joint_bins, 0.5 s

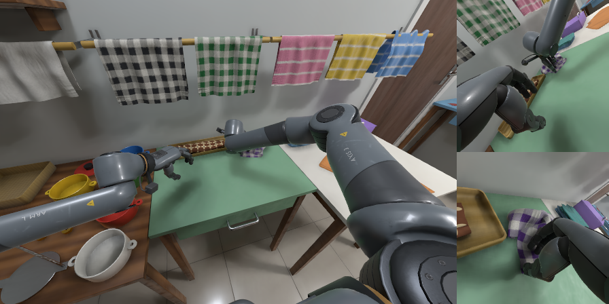R joints 87 49 -110 79 64 -70 118, 707 -292 797, 1 -4 -100, 52 -85 4, 28, tips 16 25 123, 26 69 124, 6 68 124, -13 40 67. L joints 65 71 -77 127 35 -27 54, 549 15 916, 25 -28 -93, -62 69 -37, 49, tips 17 -14 123, 27 -80 124, 6 -80 124, -13 -40 66. Torso joints 554. Base. Head -17 40. Camera 130 -25 1318, 73 -23 -64, -30 -95 0

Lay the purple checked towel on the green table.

126 126 128 125 128 129 129 48 128 134 127 128 125 127 128 125 127 128 128 126 128 128 128 128 128 128 128 132 128 128 128 128 128 128 128 128 128 128 128 128 128 128 128 128 128 128
